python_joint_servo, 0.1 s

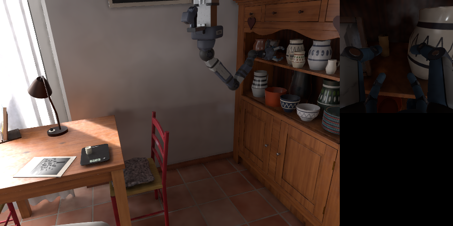R joints -139 35 115 -8 -63 141, -500 396 458, -80 60 -6, 47 54 -70, 83, tips 0 -50 147, 49 0 147, 0 49 146, -49 0 147. Torso joints 412. Base. Camera 1649 733 788, -78 -51 -37, -53 85 -6
arm.servo_j([-2.434, 0.611, 2.002, -0.132, -1.104, 2.463])
arm.gripper.move(0.083)
arm.move_thumb(0.000, -0.050, 0.147)
arm.move_index(0.049, 0.000, 0.147)
arm.move_middle(0.000, 0.049, 0.146)
arm.move_ring(-0.049, 0.000, 0.147)
torso.move(0.412)
base.move(0.000, 0.000, 0.000)

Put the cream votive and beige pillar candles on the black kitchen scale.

arm.servo_j([-2.425, 0.675, 1.842, -0.222, -1.000, 2.511])
arm.gripper.move(0.087)
arm.move_thumb(0.000, -0.051, 0.147)
arm.move_index(0.051, 0.000, 0.147)
arm.move_middle(0.000, 0.052, 0.146)
arm.move_ring(-0.052, 0.000, 0.147)
